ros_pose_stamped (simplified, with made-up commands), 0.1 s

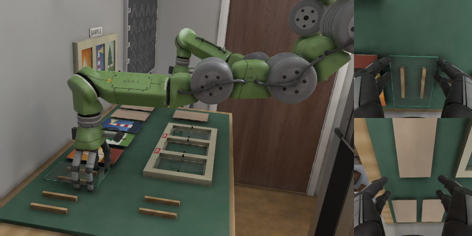R 522 -369 96, 7 0 -100, 0 100 0, 106, tips 18 -61 147, 18 61 147, -18 61 147, -18 -61 147. L 662 217 29, -4 0 -100, 0 100 0, 97, tips 18 57 147, 18 -56 147, -18 -56 146, -18 56 146. Base. Camera 352 924 489, 12 -93 -35, -99 -15 7
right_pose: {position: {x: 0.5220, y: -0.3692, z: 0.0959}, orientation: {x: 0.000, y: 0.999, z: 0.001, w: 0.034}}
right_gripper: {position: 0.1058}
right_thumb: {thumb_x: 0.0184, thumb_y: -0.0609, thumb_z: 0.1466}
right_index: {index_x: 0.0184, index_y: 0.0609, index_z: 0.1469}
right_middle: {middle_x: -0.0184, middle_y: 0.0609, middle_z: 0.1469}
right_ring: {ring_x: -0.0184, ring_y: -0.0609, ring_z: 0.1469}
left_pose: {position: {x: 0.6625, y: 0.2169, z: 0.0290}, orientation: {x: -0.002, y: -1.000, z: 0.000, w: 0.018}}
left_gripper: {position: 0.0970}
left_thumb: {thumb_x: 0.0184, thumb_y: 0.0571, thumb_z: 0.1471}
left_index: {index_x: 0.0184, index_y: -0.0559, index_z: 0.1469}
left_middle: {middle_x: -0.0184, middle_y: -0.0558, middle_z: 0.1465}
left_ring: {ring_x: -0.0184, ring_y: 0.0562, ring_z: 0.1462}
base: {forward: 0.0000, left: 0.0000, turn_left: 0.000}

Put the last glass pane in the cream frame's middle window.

right_pose: {position: {x: 0.5221, y: -0.3693, z: 0.0958}, orientation: {x: 0.000, y: 0.999, z: 0.001, w: 0.034}}
right_gripper: {position: 0.1063}
right_thumb: {thumb_x: 0.0184, thumb_y: -0.0606, thumb_z: 0.1466}
right_index: {index_x: 0.0184, index_y: 0.0613, index_z: 0.1469}
right_middle: {middle_x: -0.0184, middle_y: 0.0613, middle_z: 0.1469}
right_ring: {ring_x: -0.0184, ring_y: -0.0612, ring_z: 0.1469}
left_pose: {position: {x: 0.6629, y: 0.2171, z: 0.0325}, orientation: {x: -0.002, y: -1.000, z: 0.000, w: 0.018}}
left_gripper: {position: 0.0820}
left_thumb: {thumb_x: 0.0184, thumb_y: 0.0553, thumb_z: 0.1473}
left_index: {index_x: 0.0184, index_y: -0.0495, index_z: 0.1475}
left_middle: {middle_x: -0.0184, middle_y: -0.0487, middle_z: 0.1472}
left_ring: {ring_x: -0.0184, ring_y: 0.0465, ring_z: 0.1469}
base: {forward: 0.0001, left: -0.0001, turn_left: 0.000}
